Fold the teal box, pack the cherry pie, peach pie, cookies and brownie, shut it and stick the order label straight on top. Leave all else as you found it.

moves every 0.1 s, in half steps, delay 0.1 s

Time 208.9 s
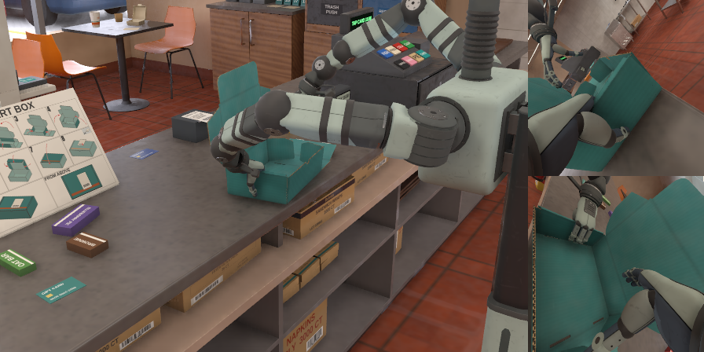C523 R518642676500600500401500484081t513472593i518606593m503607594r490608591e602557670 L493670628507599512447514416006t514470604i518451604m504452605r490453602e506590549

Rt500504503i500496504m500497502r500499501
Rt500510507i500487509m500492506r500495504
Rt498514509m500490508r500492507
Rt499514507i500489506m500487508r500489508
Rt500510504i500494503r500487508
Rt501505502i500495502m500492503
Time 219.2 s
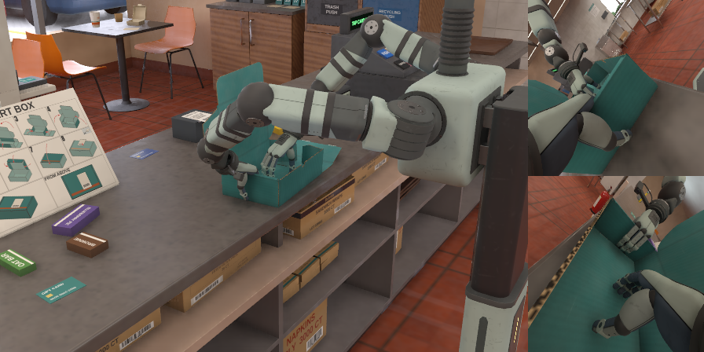C523 R510672663499600500420500440059t512504604i518576605m503575605r490577602e578573679 L489672627509599511434514426020t514476604i517442605m503445605r490445602e497587554

Lt499501500
Rm500501500 L503496499t499502500i500499500m500498500r500498500
Rt500499500i500501500m500502500 L503476499t499505500i500495500m500495500r500495500
R504492502m500501500 L503448499499498502500t500502500i500498500m500498500r500498500
R503454508500494500500t500495500i500504500m500505501r500503500 L508418501491488507500t500504500i500497500m500496500r500496500
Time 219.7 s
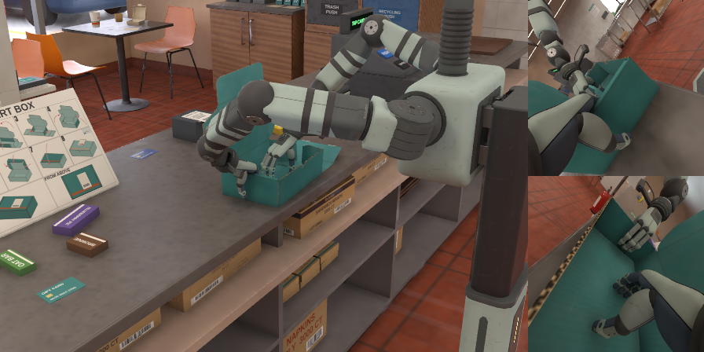C523 R510672663500600500420500440060t512503604i518576605m503576605r490577602e578573679 L488669626509599511434514426027t513480604i518441605m503441605r490441602e497586554

R506412518498492499500t500499500i500501500m500501500r499500500 L515404506485474511500t500502500i500499500m500499500r500499500
R514396530490504493500t500496500i500503500m500504500r500503500 L520412526485462511500t500505500i500496500m500495500r500495500
R524404541479520487500t500498500i500501500m500501500r500501500 L524436547488456508500t500508500i500493500m500493500r500493500
R531414550472534484500t500495500i500505500m500505500r500505500 L528464573492452503500t500510500i500491500m500491500r500490500
R533424555467542482500t500499500i500501500m500501500r500501500 L529490586496452500500i500493500r500493500
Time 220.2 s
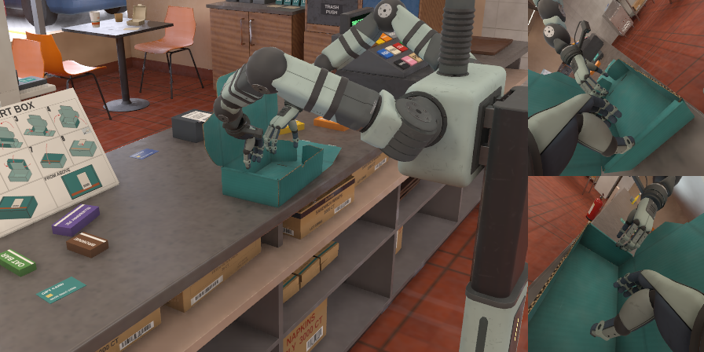C523 R513650669505599490416499446068t512499604i518579605m503580605r490580602e587563681 L492649633500600501458501409039t513486604i518435605m503435605r490434602e502569551

R533454555461544485500t500496500i500503500m500504500r500504500 L528532577500468500500t500504500e499528558
R533482551457546493500t500499500m500501500r500501500 L527570555502486501500e492550555
R533502546458546497500t500495500i500505500m500505500r500505500 L520584530e489558545
R531504546460546498500t500499500i500501500m500501500r500501500 L512578514
R531504544460546498500t501496499i500503499m500504500r500504500 L506572502
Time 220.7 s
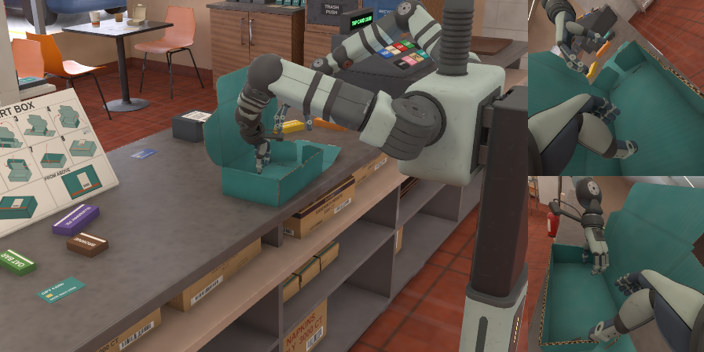C523 R521642682502588453401494485078t512494604i518585605m503584605r489585602e604566693 L498662648500600500477500403050t513492604i518430605m503430605r490429602e502575564

R532504542457546499500t501499500i500501500m500501500r500501500 L503564499
R532504542457546499500t500496499i500504499m500505500r500505500 L501540498500500500500
R531510544459546500500
R527530533457542504500 L502500496
R521556522456540512500t500499500 Lm500499500
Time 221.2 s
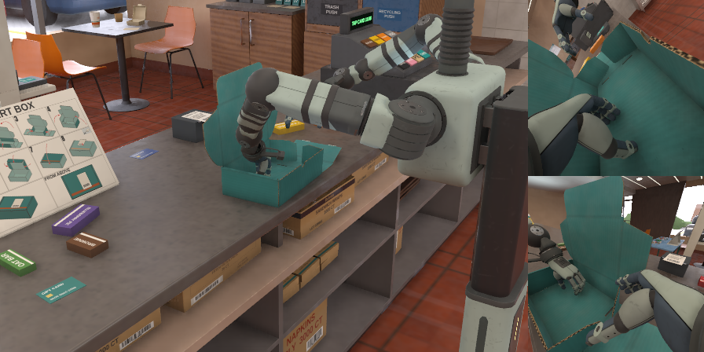C523 R528644694477565427404498528081t513490603i518587605m503589605r489590602e621577703 L498673649500600500476500403050t513492604i518430605m503430605r490429602e501583568

R514578513454536517500
R511586509457534519500
R510560502473522512500
R505522498
Lm500499500
